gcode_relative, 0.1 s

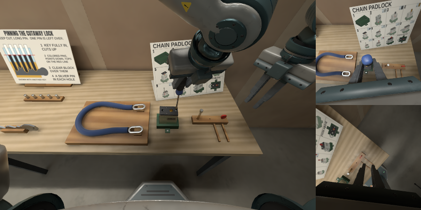R 410 -337 202, 0 0 -100, -87 -49 0, 22. L 443 -79 255, 50 8 -86, 17 -99 1, 33. Base. Head 0 50. Camera 132 -1 518, 64 0 -77, 0 -100 0

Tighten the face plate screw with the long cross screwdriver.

T2 G91 G1 X0.0 Y0.0 Z0.0 A0.0 B0.0 C0.0 S22.9
